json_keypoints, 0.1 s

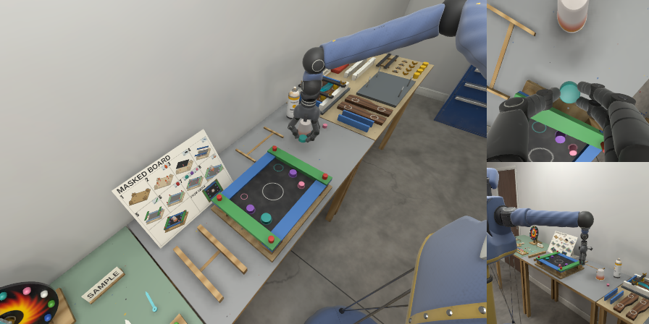R 633 -560 1025, 1 0 -100, -96 -29 0, 28, tips 0 -25 176, 15 26 178, -15 26 177. Base. Camera 375 257 1773, 41 -53 -74, -83 -55 -7
{"arm": {"points": [632.4, -559.9, 1144.8, 656.3, -553.5, 1024.9, 610.0, -567.4, 1024.7], "thumb": [0.0, -24.8, 176.0], "index": [15.2, 26.0, 177.9], "middle": [-15.2, 26.0, 177.3]}, "base": [0.0, 0.0, 0.000]}

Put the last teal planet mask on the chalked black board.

{"arm": {"points": [642.9, -509.5, 1145.0, 659.9, -505.5, 1025.1, 627.1, -512.6, 1024.9], "thumb": [0.0, -12.1, 171.9], "index": [15.2, 15.2, 174.9], "middle": [-15.2, 16.3, 174.4]}}
